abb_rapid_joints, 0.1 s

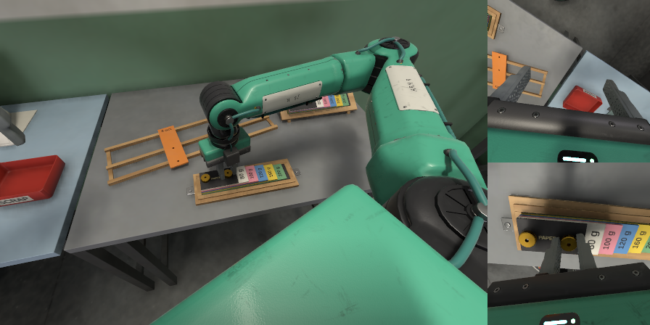R joints 89 53 -93 131 -92 87 84, 428 -200 59, -1 0 -100, -11 -99 0, 23. L joints 117 40 -84 112 -62 104 -104, 462 152 319, 0 0 -100, 0 100 0, 110. Torso joints 549. Base. Camera 118 -43 515, 53 -36 -77, -56 -83 0
T_ROB_R: MoveAbsJ [89.4,53.0,-93.1,130.6,-92.4,87.4,83.7], vmax, fine, tool0;
T_ROB_R: g_MoveTo 23.5;
T_ROB_L: MoveAbsJ [116.7,40.5,-83.8,111.7,-61.8,103.5,-104.2], vmax, fine, tool0;
T_ROB_L: g_MoveTo 110.0;
Set_torso [549.0];
Set_base [0.0,0.0,0.0];

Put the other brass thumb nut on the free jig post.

T_ROB_R: MoveAbsJ [88.5,53.0,-92.2,130.5,-92.5,88.2,107.1], vmax, fine, tool0;
T_ROB_R: g_MoveTo 0.4;
